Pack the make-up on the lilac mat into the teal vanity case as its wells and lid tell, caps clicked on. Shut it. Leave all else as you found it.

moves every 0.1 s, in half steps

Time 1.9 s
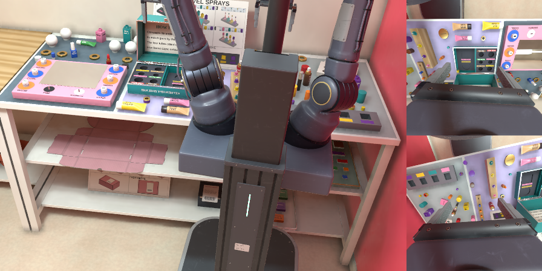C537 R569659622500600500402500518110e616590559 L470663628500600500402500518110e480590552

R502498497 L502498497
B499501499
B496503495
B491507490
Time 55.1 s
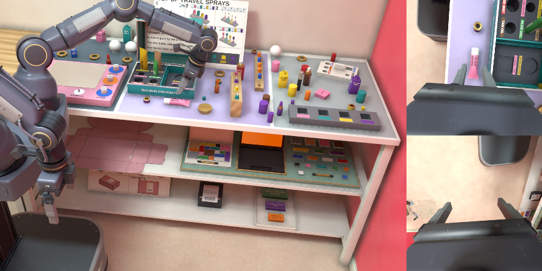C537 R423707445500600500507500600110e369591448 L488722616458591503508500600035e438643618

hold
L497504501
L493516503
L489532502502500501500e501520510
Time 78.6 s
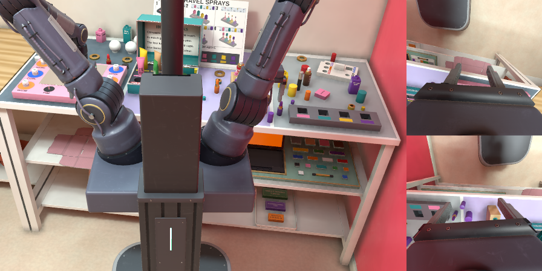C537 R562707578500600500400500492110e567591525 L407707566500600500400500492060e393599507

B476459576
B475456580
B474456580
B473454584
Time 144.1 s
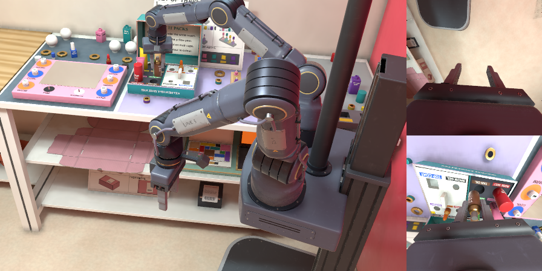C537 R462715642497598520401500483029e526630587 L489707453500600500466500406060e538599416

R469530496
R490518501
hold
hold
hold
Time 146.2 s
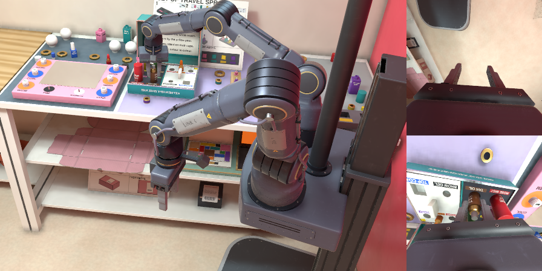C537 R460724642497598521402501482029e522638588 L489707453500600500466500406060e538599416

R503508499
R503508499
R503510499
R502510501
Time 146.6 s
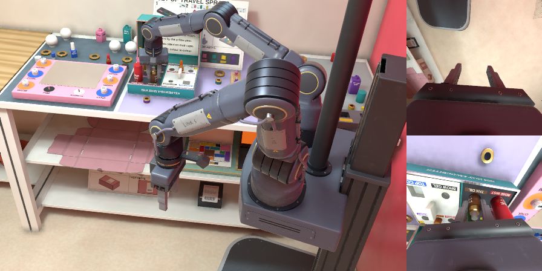C537 R460726642497598521402500482029e522639588 L489707453500600500466500406060e538599416

R502508501
hold
R503502499
hold
hold
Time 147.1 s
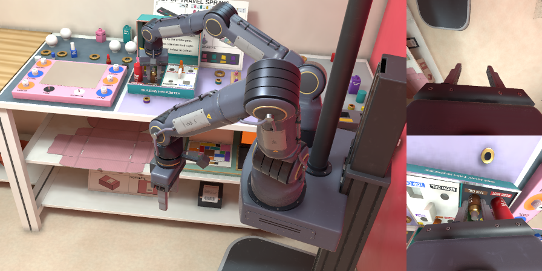C537 R460727642497598521402500482029e522640588 L489707453500600500466500406060e538599416

R503502499498500499510
R503502499498500499507
hold
hold
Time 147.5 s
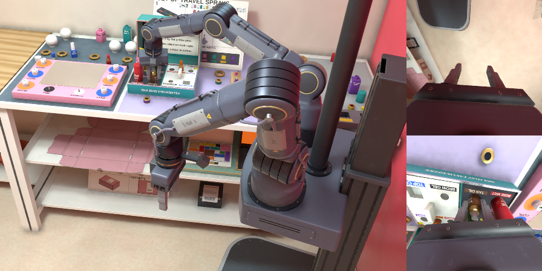C537 R460727642497598520402501482033e522640588 L489707453500600500466500406060e538599416

hold
hold
R503488499
R503470499
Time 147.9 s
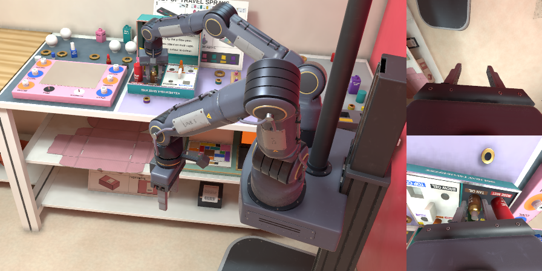C537 R460726642497598520402501482036e522640588 L489707453500600500466500406060e538599416

R501456498501500503500
R501448498
R513444502500500500500
R531444504498502499500
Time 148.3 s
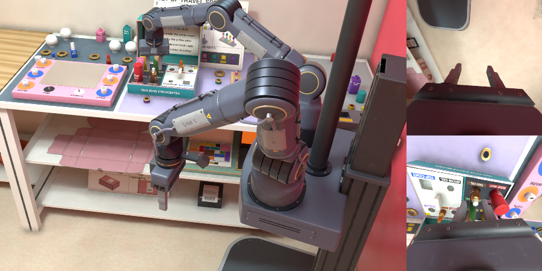C537 R462715642496598520402500482036e524634587 L489707453500600500466500406060e538599416

R566458505496504499500
R604476509496506499500
R628490512496508499500
R635496512496510499500
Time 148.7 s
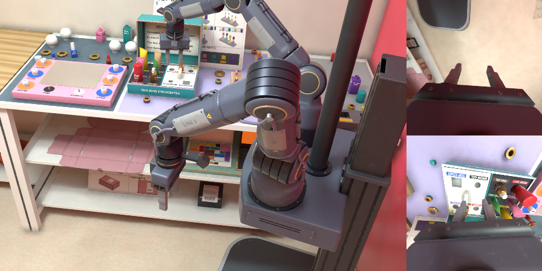C537 R484711644497598517401499487036e536618588 L489707453500600500466500406060e538599416

R640500513494510498500
R639500510494510498500
R637500511494510498500
R641500511494510498500
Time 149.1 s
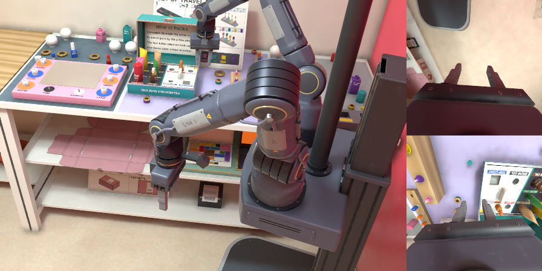C537 R513711646499599513400499495036e552606590 L489707453500600500466500406060e538599416

R640500513494508498500
R640498513494510498500
R639498510494510498500
R635500510496510499500
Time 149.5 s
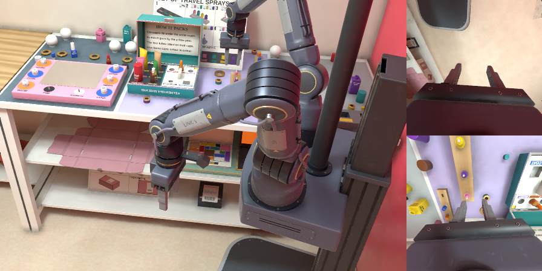C537 R542711649500600509400500501036e568600592 L489707453500600500466500406060e538599416

R639500510494510498500
R638498512493508500500
R637498513494508501500
R641500511496510499500
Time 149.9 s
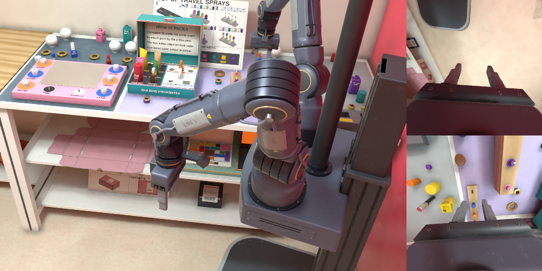C537 R572711652500600505400499508036e581598594 L489707453500600500466500406060e538599416

R638500512496510499500
R635498510493510500500
R634498511493510500500
R622500511496508499500
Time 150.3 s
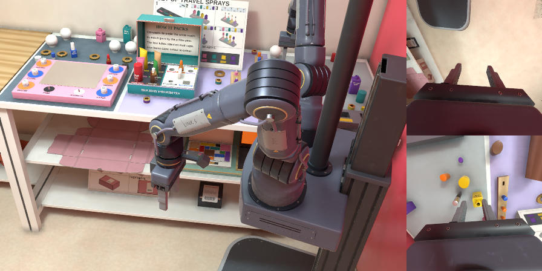C537 R600711654500600500401500515036e588599597 L489707453500600500466500406060e538599416

R598506507498506499500
R562516505498504499500
R525518502
R510510499
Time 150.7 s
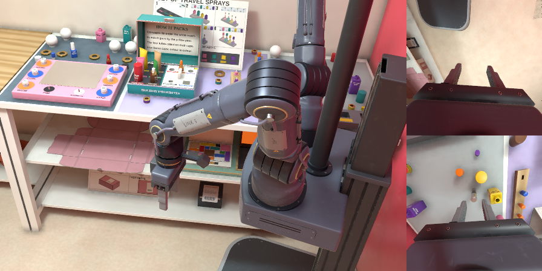C537 R612714655500600499402500518036e590602602 L489707453500600500466500406060e538599416

hold
hold
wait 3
R498500499
hold
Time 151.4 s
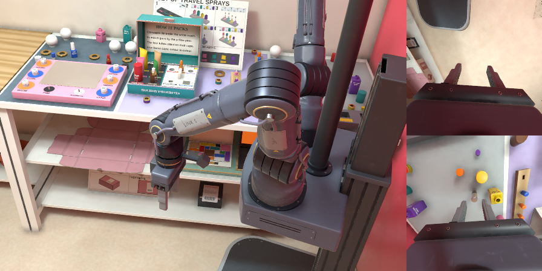C537 R612714655500600499402500518036e590602602 L489707453500600500466500406060e538599416

hold
hold
R501518498500500500491
R501538496502500501500
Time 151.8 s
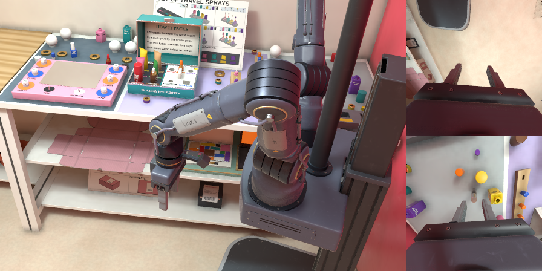C537 R611715655500600499402500518036e590603603 L489707453500600500466500406060e538599416

R501550496
R502550497
R501542498
R500530500
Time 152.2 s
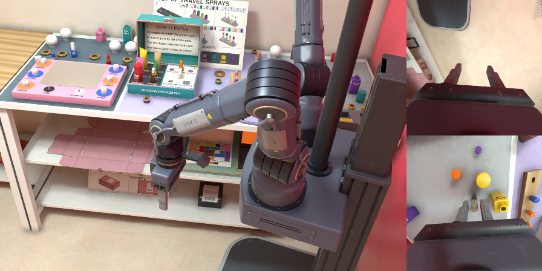C537 R611726654500600500402500518027e589608609 L489707453500600500466500406060e538599416

R501516498
hold
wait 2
R500498500500500500495
hold
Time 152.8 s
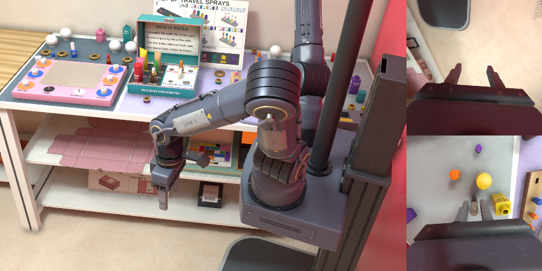C537 R611728654500600500402500518027e589609610 L489707453500600500466500406060e538599416

R501498498500500500495
hold
R501500498500500500495
hold
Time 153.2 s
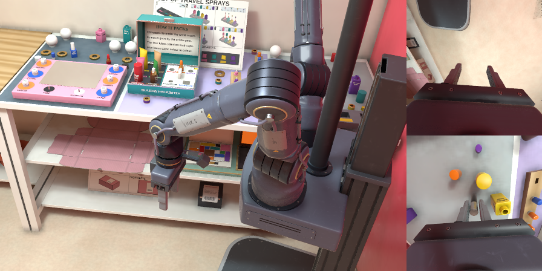C537 R611728654500600500402500518022e589609610 L489707453500600500466500406060e538599416

R501498498500500500495
R501498498
R501498498500500500495
hold
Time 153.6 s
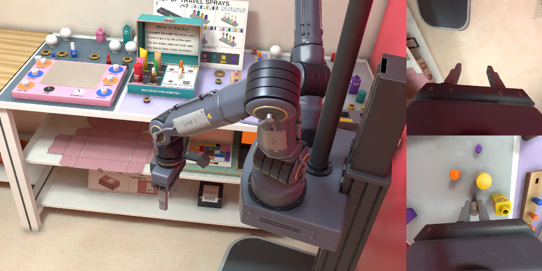C537 R611728654500600500402500518017e589609610 L489707453500600500466500406060e538599416

R500498500500500500495
hold
R501500498500500500504
hold
R501488498
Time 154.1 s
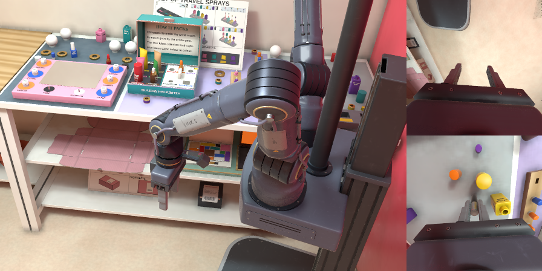C537 R611728654500600500402500518017e589609610 L489707453500600500466500406060e538599416

R498468499
R485440497
R463412495
R439400491500498500500
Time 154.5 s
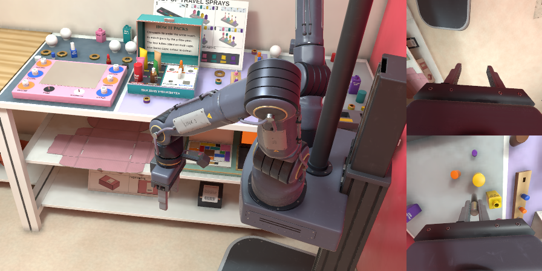C537 R608717654500600500402500518017e589602602 L489707453500600500466500406060e538599416

R419398488
R399420486500498500500
R378450485
R367480484499498502500
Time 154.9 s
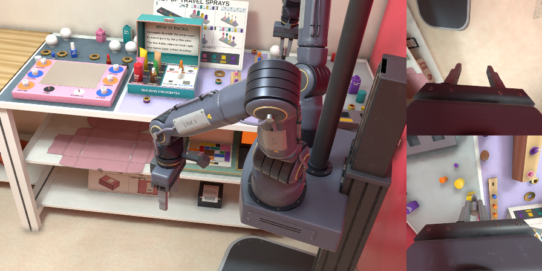C537 R586700651500600500401500516017e591594589 L489707453500600500466500406060e538599416

R361494483499496502500
R359498482
R362498484500498500500e442508508
R358498483e432512508
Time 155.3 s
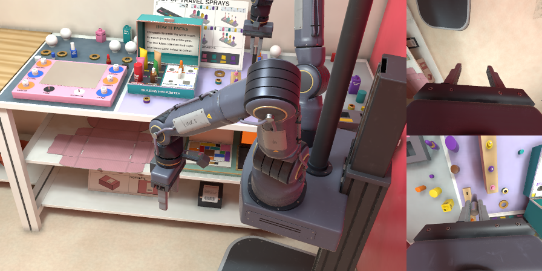C537 R557699648501600500401501514017e583595590 L489707453500600500466500406060e538599416

R361500483501496503500e428516508
R361500483e426522507
R364498485
R363498482500496500500
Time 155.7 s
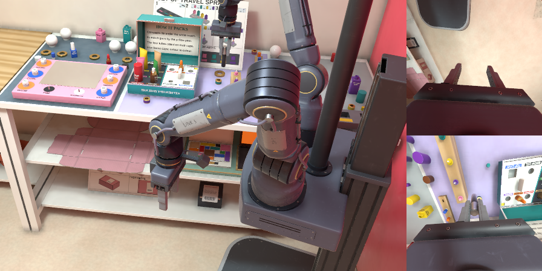C537 R526699645500600500401500512017e566600591 L489707453500600500466500406060e538599416

R363498482
R364502485
R362510484501498503500
R374528484501496503500
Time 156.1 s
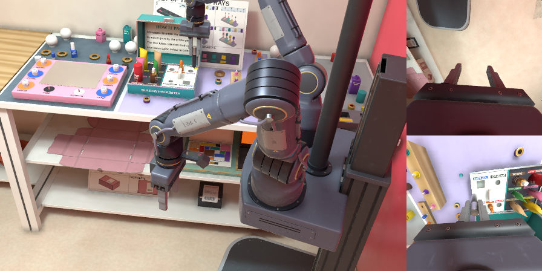C537 R497700641500600500401500510017e548610592 L489707453500600500466500406060e538599416

R387550486
R420560491500498500500
R456554495
R484534499
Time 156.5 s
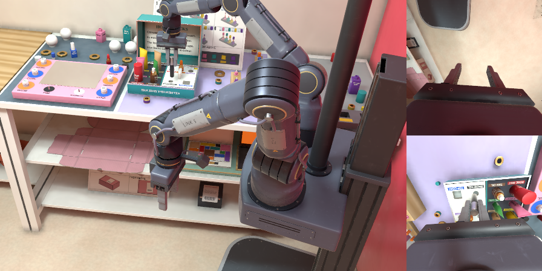C537 R478711639501600500400501508017e534623593 L489707453500600500466500406060e538599416

R497514501
hold
hold
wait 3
R503498502
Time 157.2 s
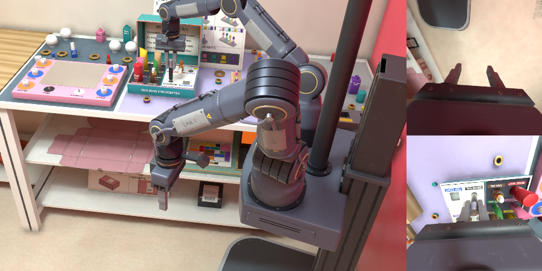C537 R477713639500600500400500508017e534625593 L489707453500600500466500406060e538599416

hold
hold
hold
R501500498
R501504498
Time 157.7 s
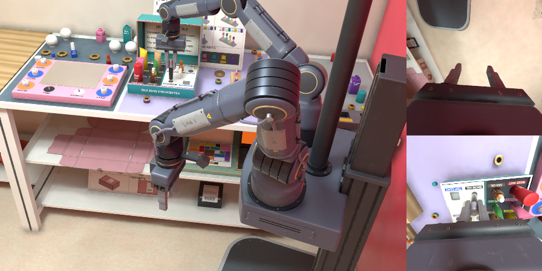C537 R478713639500600500400500508017e534625593 L489707453500600500466500406060e538599416

R501508498
R503510499
R503510499
R502508501
